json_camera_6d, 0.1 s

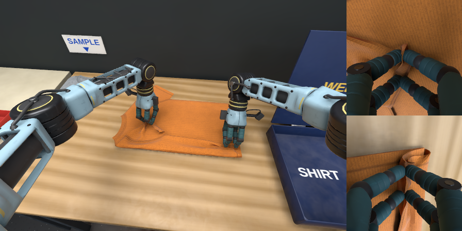R 213 101 628, -4 93 36, -8 35 -93, 0, tips 19 -6 131, 19 8 132, -19 8 133, -19 -7 132. L -102 16 703, -1 75 66, 43 -59 68, 0, tips 19 5 130, 19 -8 132, -19 -9 131, -19 0 128. Base. Head 6 49. Camera 1367, 0 -66 -75
{"right": {"position": [0.213, 0.101, 0.628], "rotation": [0.996, 0.069, -0.058, -0.079, 0.354, -0.932], "gripper": 0.000, "thumb": [0.019, -0.006, 0.131], "index": [0.019, 0.008, 0.132], "middle": [-0.019, 0.008, 0.133], "ring": [-0.019, -0.007, 0.132]}, "left": {"position": [-0.102, 0.016, 0.703], "rotation": [-0.904, -0.287, 0.317, 0.427, -0.592, 0.683], "gripper": 0.000, "thumb": [0.019, 0.005, 0.130], "index": [0.019, -0.008, 0.132], "middle": [-0.019, -0.009, 0.131], "ring": [-0.019, 0.000, 0.128]}, "base": [0.000, 0.000, 0.000], "head": [0.100, 0.850]}

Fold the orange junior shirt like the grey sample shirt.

{"right": {"position": [0.213, 0.101, 0.628], "rotation": [0.996, 0.069, -0.059, -0.080, 0.354, -0.932], "gripper": 0.000, "thumb": [0.019, -0.012, 0.129], "index": [0.019, 0.008, 0.127], "middle": [-0.019, 0.008, 0.128], "ring": [-0.019, -0.008, 0.128]}, "left": {"position": [-0.102, 0.016, 0.703], "rotation": [-0.904, -0.287, 0.317, 0.428, -0.592, 0.683], "gripper": 0.000, "thumb": [0.018, 0.011, 0.129], "index": [0.019, -0.008, 0.128], "middle": [-0.019, -0.009, 0.128], "ring": [-0.019, 0.008, 0.128]}, "base": [0.000, 0.000, 0.000], "head": [0.101, 0.851]}
